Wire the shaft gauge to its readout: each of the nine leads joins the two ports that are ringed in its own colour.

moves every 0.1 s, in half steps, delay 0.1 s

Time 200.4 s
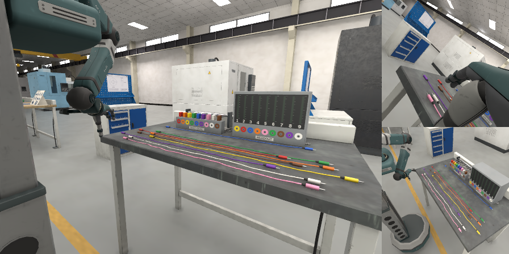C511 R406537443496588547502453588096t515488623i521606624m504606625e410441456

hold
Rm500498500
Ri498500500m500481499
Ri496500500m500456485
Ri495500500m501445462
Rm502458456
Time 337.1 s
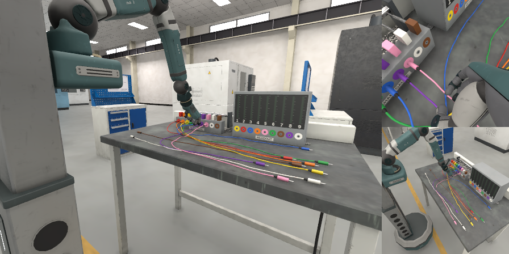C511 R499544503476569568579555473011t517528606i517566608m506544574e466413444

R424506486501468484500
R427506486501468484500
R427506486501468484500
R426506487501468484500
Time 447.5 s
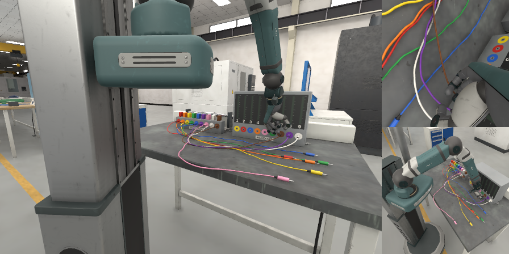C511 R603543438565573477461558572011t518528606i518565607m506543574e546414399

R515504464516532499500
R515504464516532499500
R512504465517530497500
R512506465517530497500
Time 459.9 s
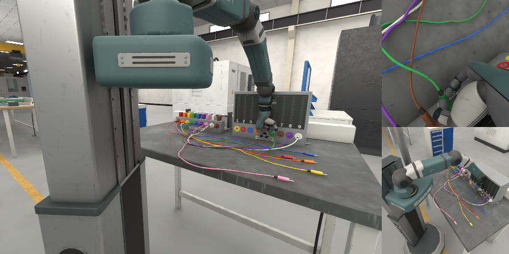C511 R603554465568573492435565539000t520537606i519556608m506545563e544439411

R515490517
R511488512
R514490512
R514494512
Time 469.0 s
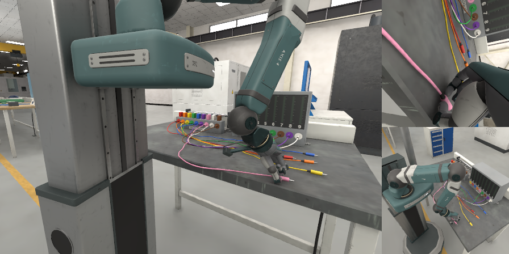C511 R569565369539587470563499578004t517533606i518561607m506543574e562434370

Rt501503500
Rt501500500i500501501
Rt501502499i500498499m500500499
Rt501505497i501494497m500500497
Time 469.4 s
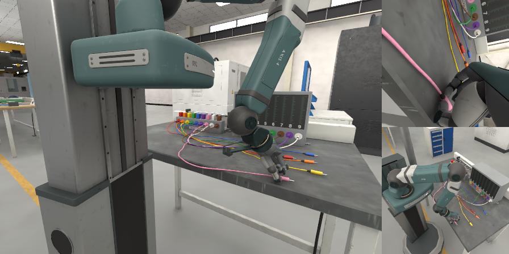C511 R569564369539587470563499578002t517535606i519559607m506543574e562434370

Rt502508496i502491496
Ri501492497m500500497
Rm500500497
Ri501492497m500500497
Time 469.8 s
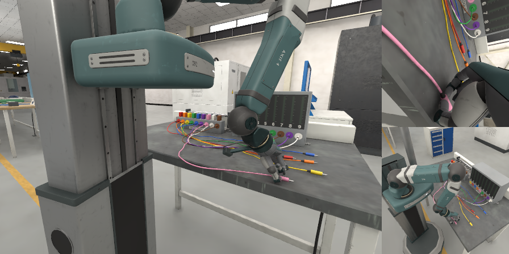C511 R569565369539587470563499578001t518535605i519559606m507544571e562434370

Rt501507497m500500497
Rm500500497
hold
Rm500500497
hold
R497504498
R497494498m500501498
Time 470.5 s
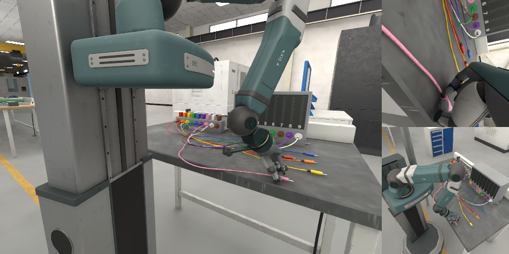C511 R568565369539587470563499578001t518536605i518559606m507544565e562434370

R498482496
R501474498t500507497
R500478500t500504499i501495498m500501499
R500488500t500503499i501496499
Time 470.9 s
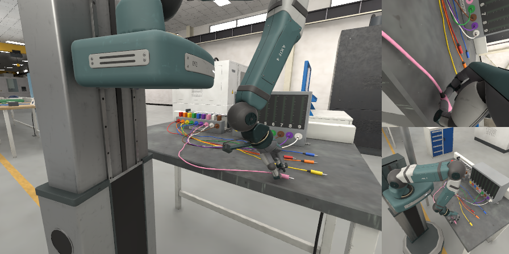C511 R568561369539587469563500578001t518535606i518558607m507545563e561430369

hold
hold
Rt500504499i501495498
R500496500
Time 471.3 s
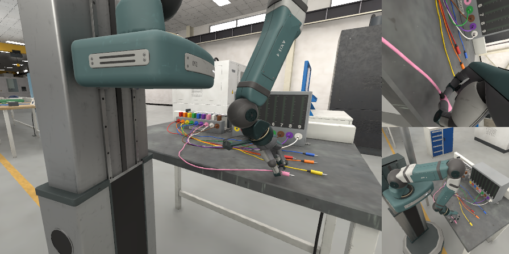C511 R568560369539587469563500578002t518535606i519558608m507545562e561429369

R500478503499498502500
R500460507497494500500
R502458521493486500500
R505464538487476501500
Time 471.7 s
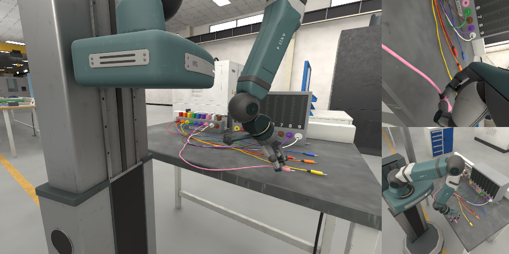C511 R568555370539587469561501579002t517535606i519557608m507545562e559423370

R507470546484472501500
R506478551483470503500
R507484553483470503500
R507486553484470501500t500505498i500495497
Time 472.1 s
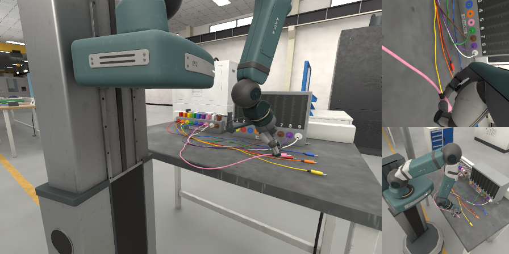C511 R570549379545584468544511589002t517535606i519557608m507545562e551412375

R507490556486468500500t500504498
R506492558486468500500
R506494558484468501500
R508496559486470500500
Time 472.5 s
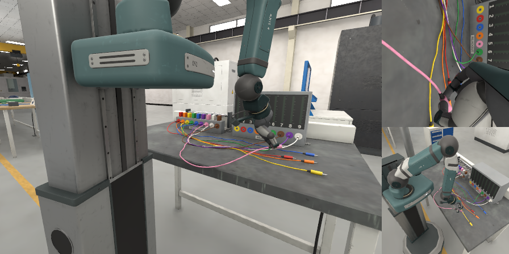C511 R572546391552580469521523595002t517535607i518557608m507545562e545407381

R507498561486468500500
R505500562484468499500t500505498
R505500562484468499500t500504498
R505498562486470500500t500505498i501494497
